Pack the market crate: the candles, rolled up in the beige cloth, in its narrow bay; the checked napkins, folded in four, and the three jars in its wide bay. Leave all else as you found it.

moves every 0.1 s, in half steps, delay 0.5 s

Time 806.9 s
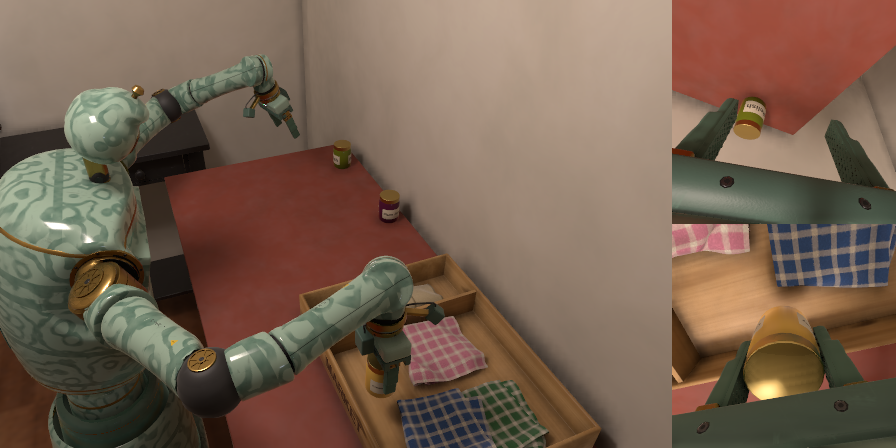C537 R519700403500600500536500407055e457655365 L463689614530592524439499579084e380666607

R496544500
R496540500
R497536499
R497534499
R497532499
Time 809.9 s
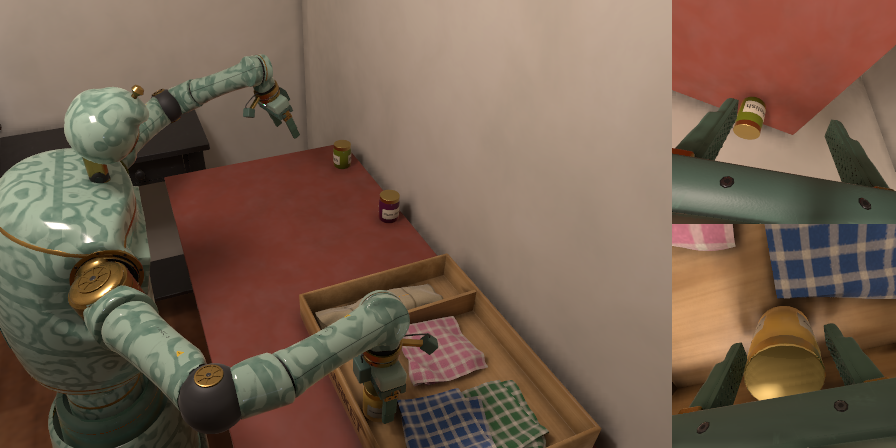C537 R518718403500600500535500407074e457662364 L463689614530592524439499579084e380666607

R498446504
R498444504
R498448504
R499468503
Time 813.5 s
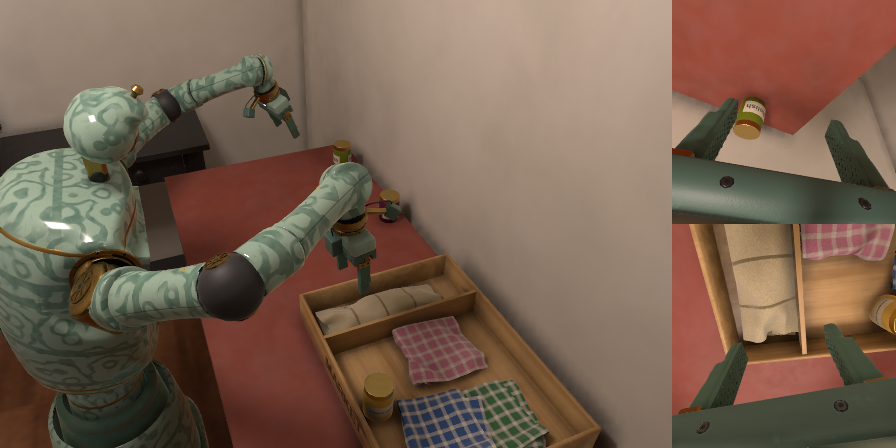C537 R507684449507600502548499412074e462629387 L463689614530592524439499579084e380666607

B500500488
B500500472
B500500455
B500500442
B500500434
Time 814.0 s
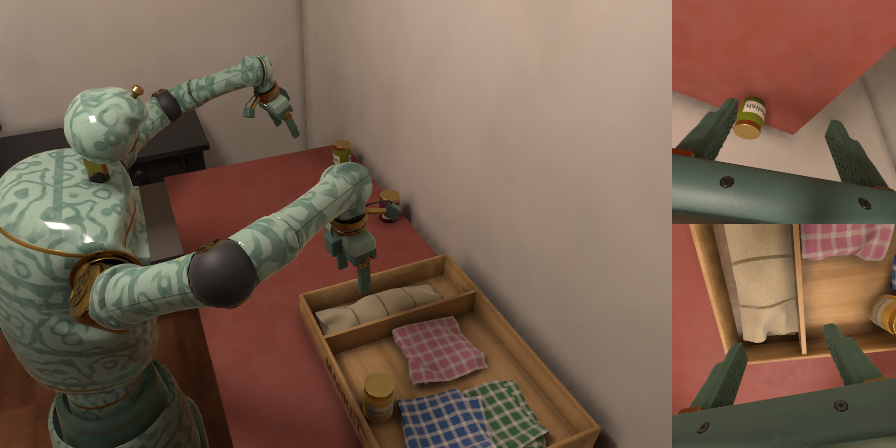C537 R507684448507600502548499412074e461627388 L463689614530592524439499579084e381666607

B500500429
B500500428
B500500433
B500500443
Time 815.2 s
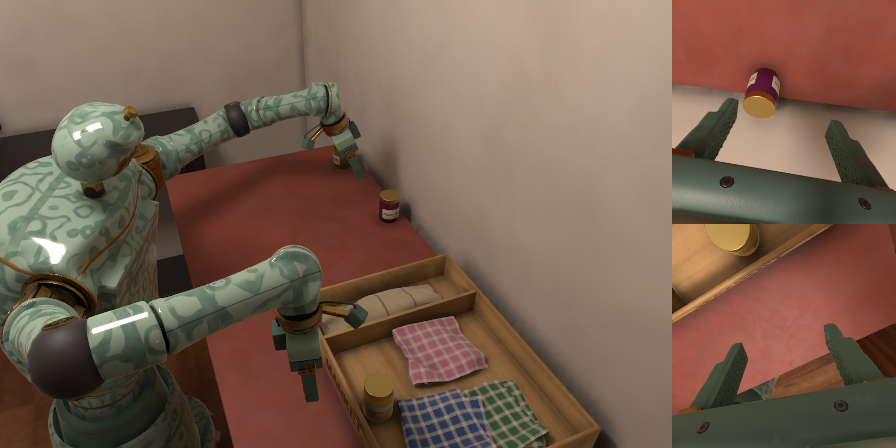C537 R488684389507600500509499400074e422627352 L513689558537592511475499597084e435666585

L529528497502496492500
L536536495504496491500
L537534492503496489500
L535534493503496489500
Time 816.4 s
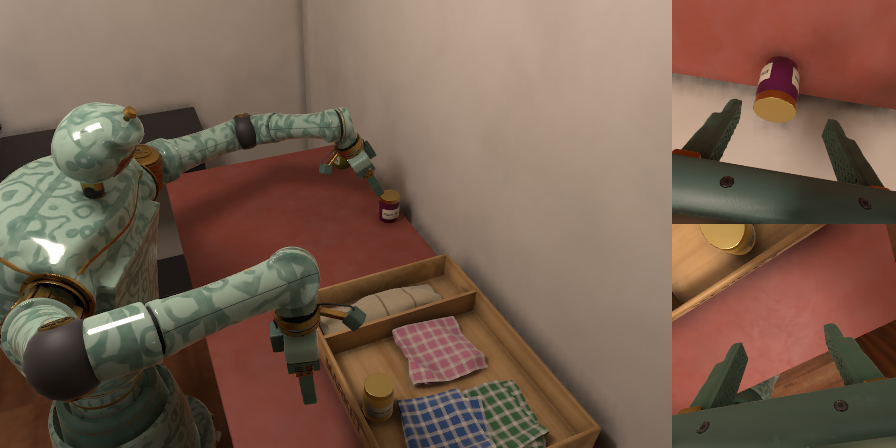C537 R488684389507600499509499400074e422627352 L525701557546587516469499595078e439673581

L515528505
L515528505
L515528505
L515528505
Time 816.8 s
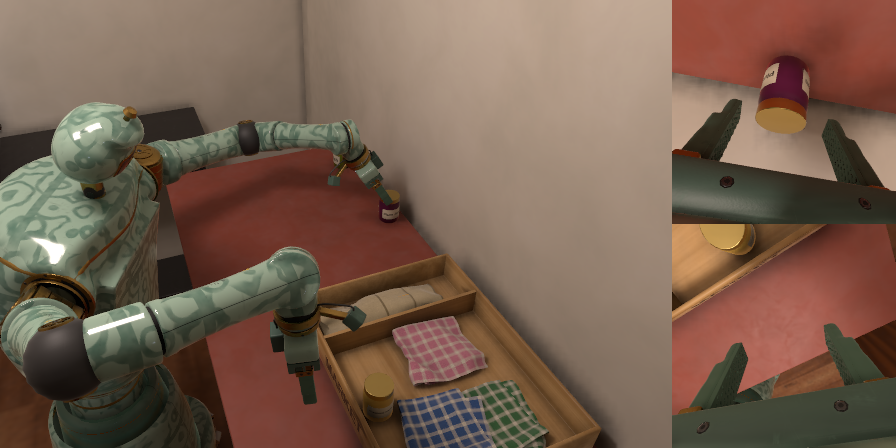C537 R488684389507600499509499400074e422627352 L531708557549586516468500595078e440676579

L515526505
L508516502
hold
L498498501
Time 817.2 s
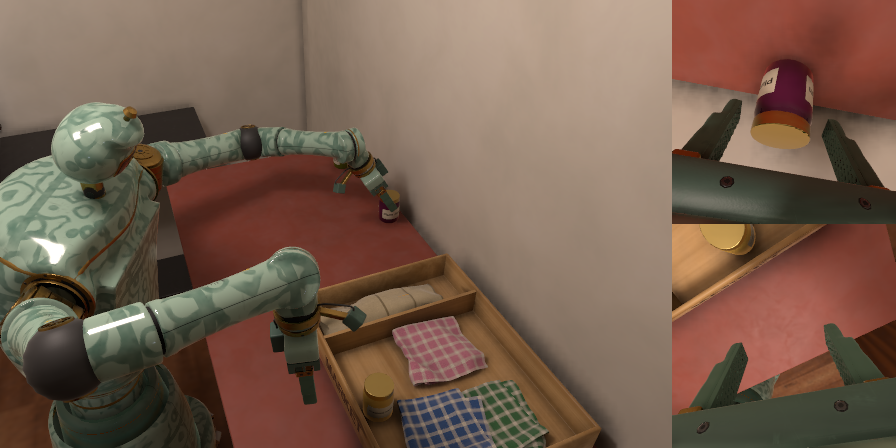C537 R488684389507600500509499400074e422627352 L534715558549586516468500595078e442680576

hold
L498498501500500500492
L500498500
L501500502500500500492
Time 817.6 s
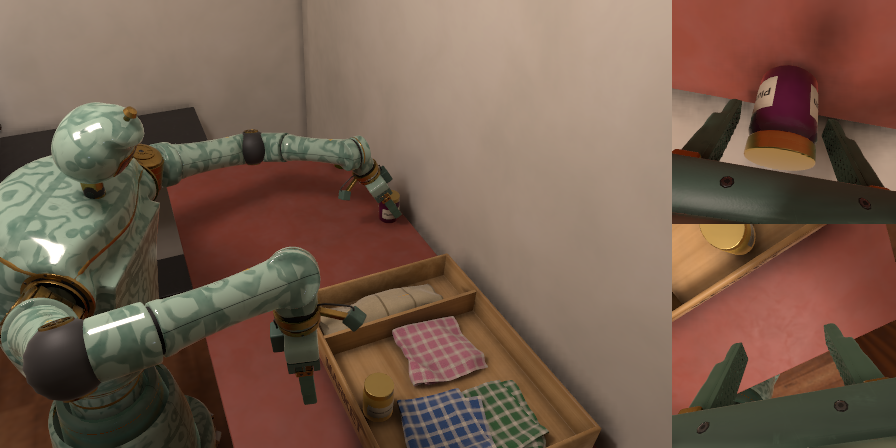C537 R488684389507600500509499400074e422627352 L537719559549586516468500595078e443681575

L503500501
L503500501500500500492
hold
L499498498500500500492
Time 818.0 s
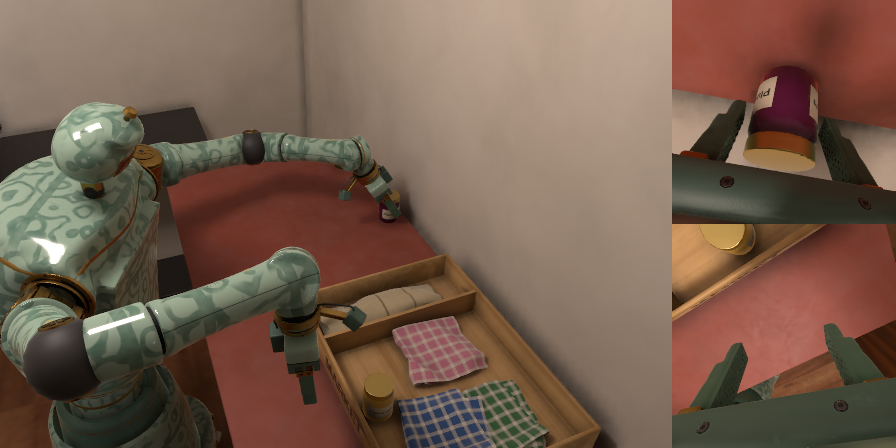C537 R488684389507600500509499400074e422627352 L537719559549586516468500595070e443681575

hold
hold
hold
hold
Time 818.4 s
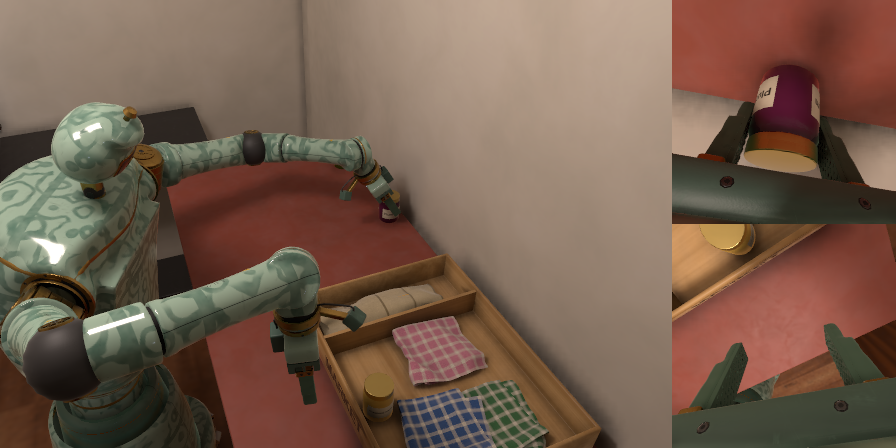C537 R488684389507600500509499400074e422627352 L538720559549586517468500595056e443681574

hold
L499498498
hold
hold
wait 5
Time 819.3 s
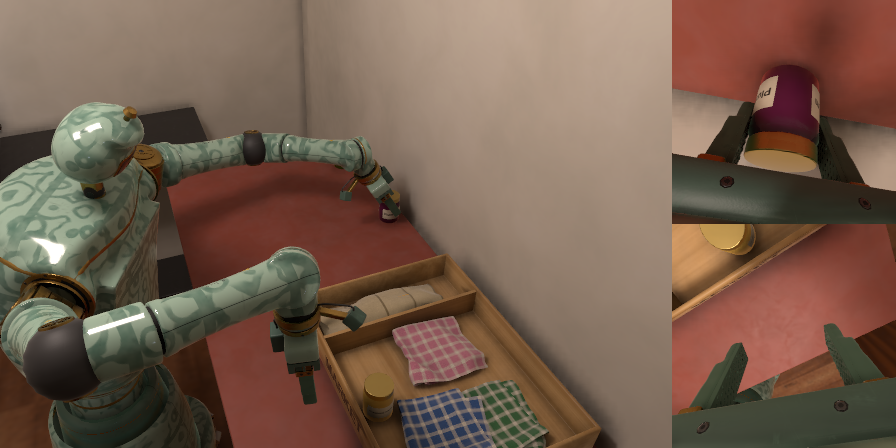C537 R488684389507600500509499400074e422627352 L538720559549586517468500595056e443681574

hold
L496484498
L494470497
L492460498
L491460501
L492460498
L491462493
L489462477500508500500
L484462456500516500500
L482460446500520500500
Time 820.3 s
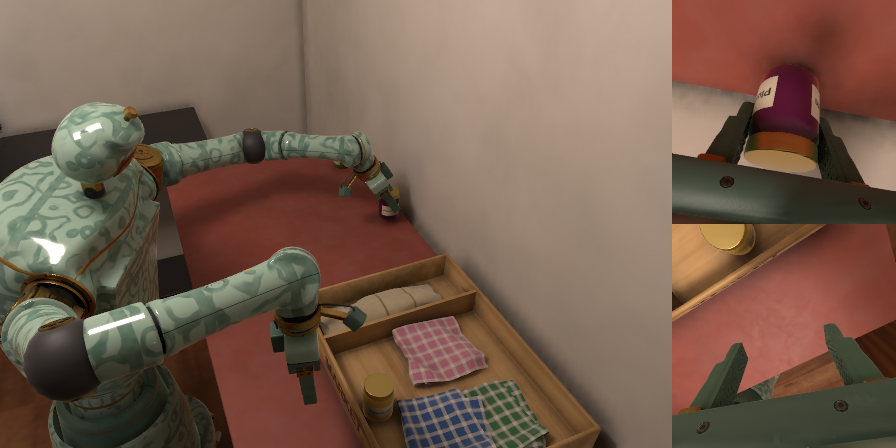C537 R488684389507600500509499400074e422627352 L537714558549586516468500595056e443679575

L483460443500520500500
L483462443500522500500
L482462441500522500500
L481460444500520500500
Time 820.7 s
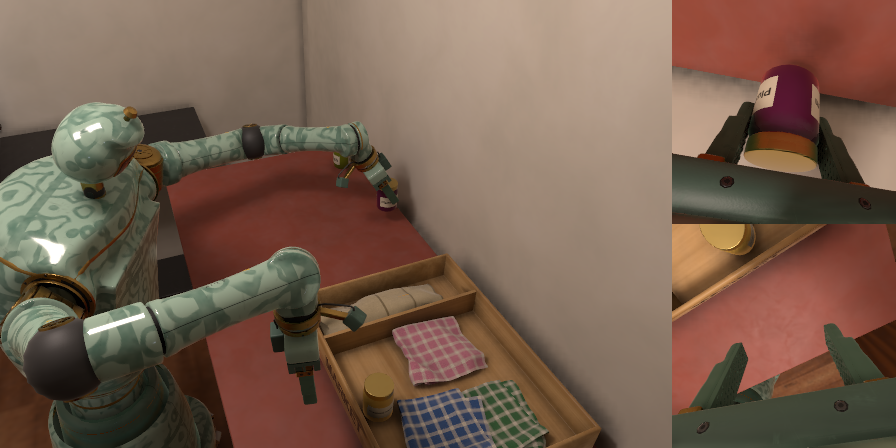C537 R488684389507600500509499400074e422627352 L535707555549586515472500596056e443676575

L482462441500520500500
L485474427500522500500
L490486411500522500500
L492492403500522500500
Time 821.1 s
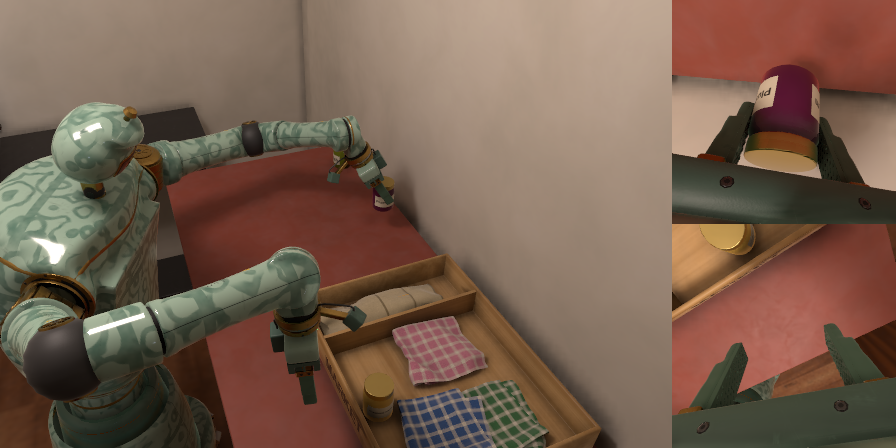C537 R488684389507600500509499400074e422627352 L532700545551586508485500599056e444674575

L492492403500522500500
L490490404499522498500
L490490404499522498500
L490490404500522500500
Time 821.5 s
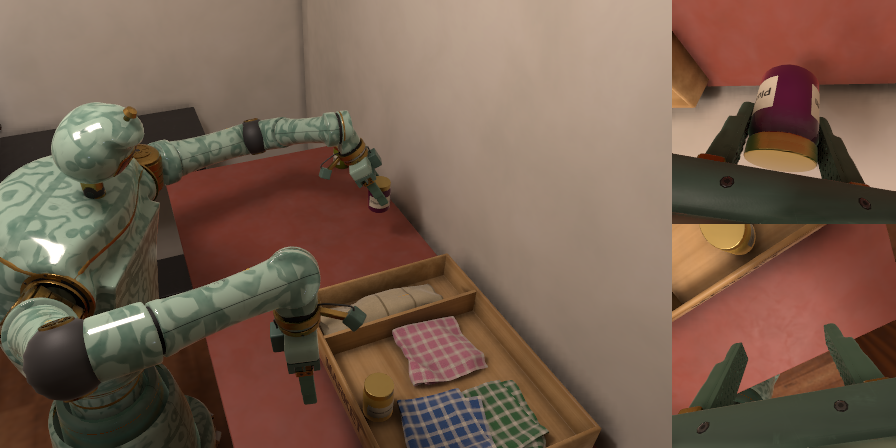C537 R488684390507600499509499400074e422627352 L528693530551586499502500600056e448672571

L490492404500522500500
L491492406500520500500
L490490404498522501500
L490490404497522499500
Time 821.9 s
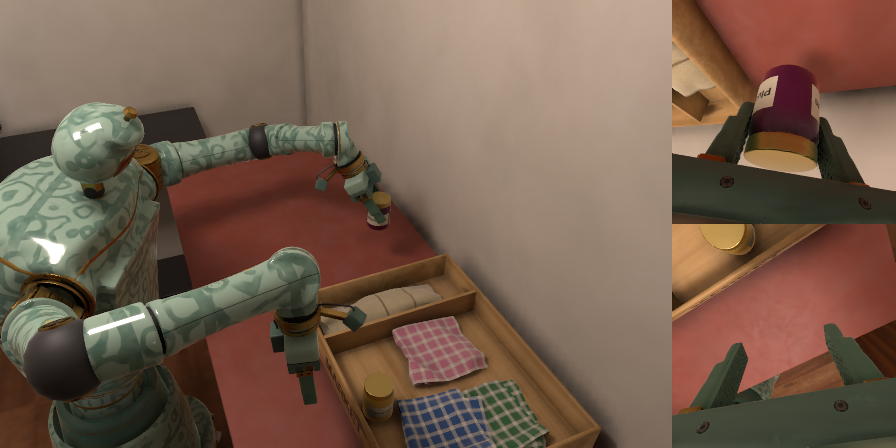C537 R488684389507600499509499400074e422627352 L526692510551586491517500599056e453671562

L491492406499522498500
L494494411499520498500
L497498416500518500500
L499500419500516500500
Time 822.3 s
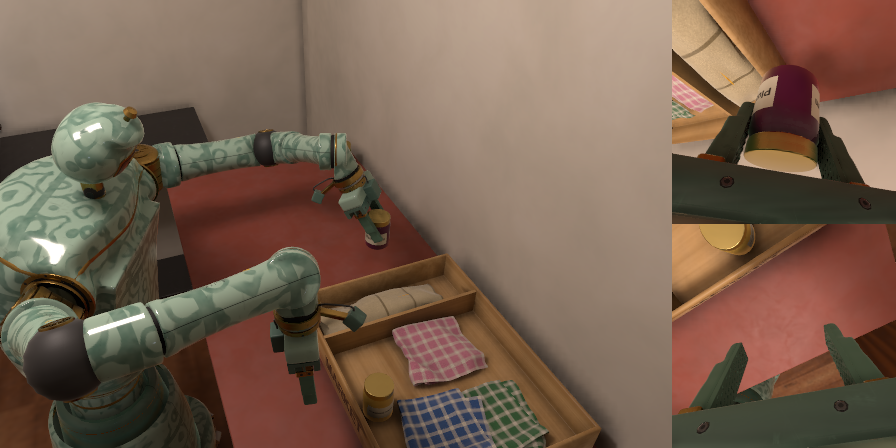C537 R488684389507600499509499400074e422627352 L525691490549586484532500595056e458670550

L499500419499516498500
L499500419499516498500
L499500419499516498500
L499500419499516498500
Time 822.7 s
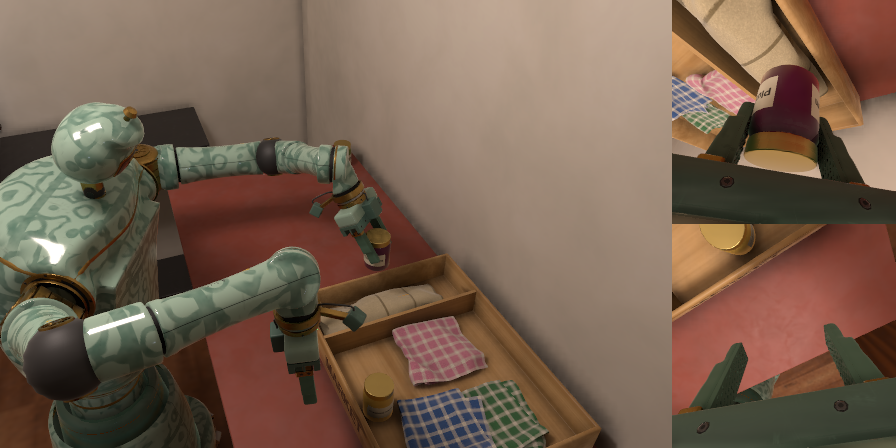C537 R488684389507600499509499400074e422627352 L524690470545586476546500589056e462669538

L499500419499516498500
L499500419499516498500
L501498423499516498500
L501500439499514498500
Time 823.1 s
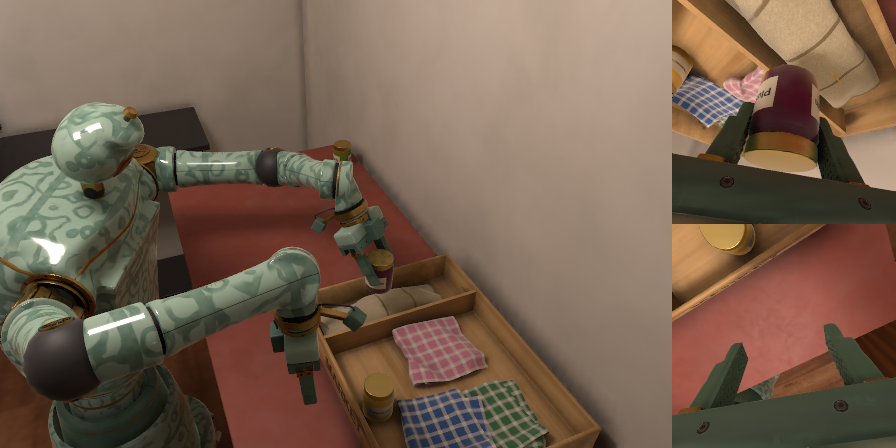C537 R488684389507600499509499400074e422627352 L524691453542586471556500583056e463669524

L502504455499510498500
L502506464499508498500
L503506466500508500500
L502506464500510500500
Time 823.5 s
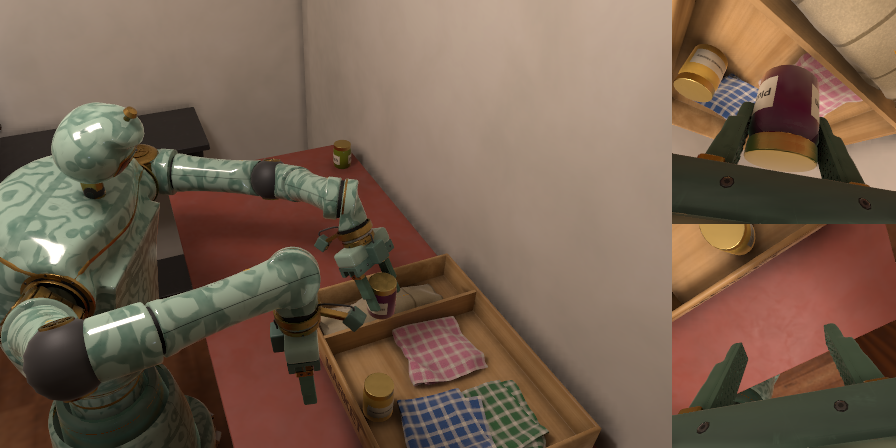C537 R488684389507600499509499400074e422627352 L524692439539586467564500576056e462668512

L503506466499508498500
L502502480501506497500
hold
L501496502500500500500
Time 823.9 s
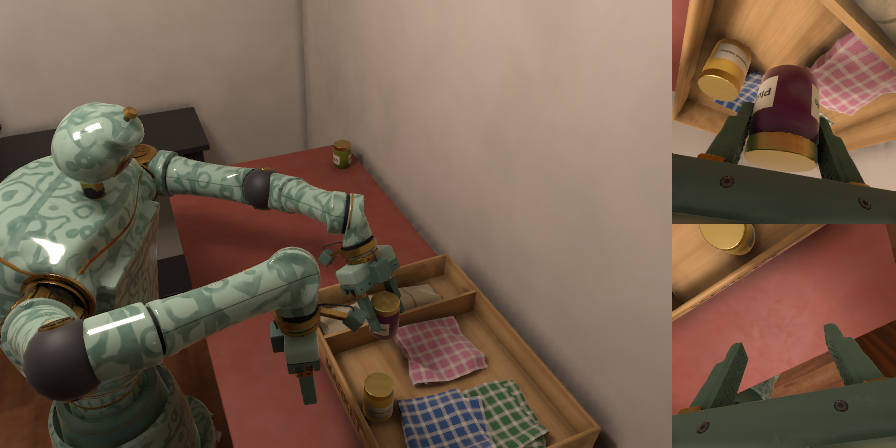C537 R488684389507600499509499400074e422627352 L524693427536586463571500570056e458666498

hold
hold
hold
hold
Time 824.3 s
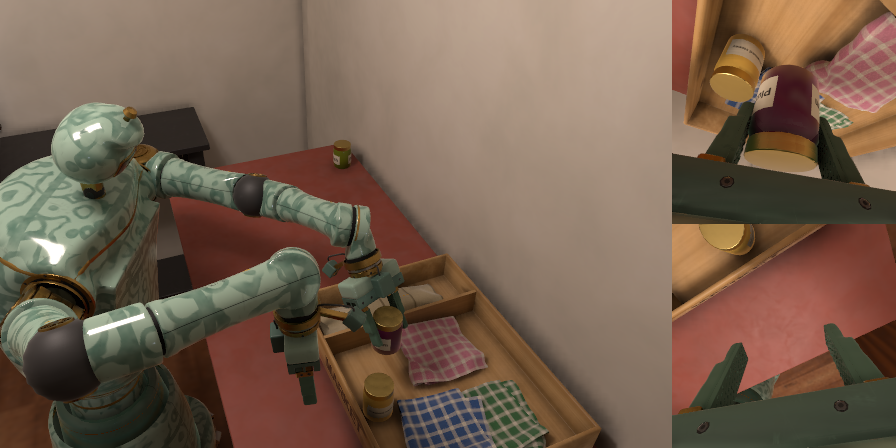C537 R488684389507600500509499400074e422627352 L525695421534586461575500566056e456664491

L497496502
hold
L497498502
hold
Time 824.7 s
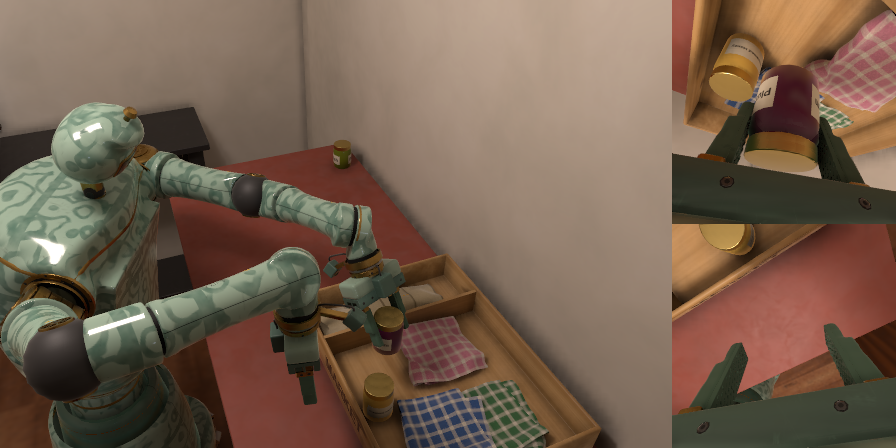C537 R488684389507600500509499400074e422627352 L525695421534586461575500566056e455664491

hold
hold
L487502510500504500500
L475508517500510500500
L469514523500512500500
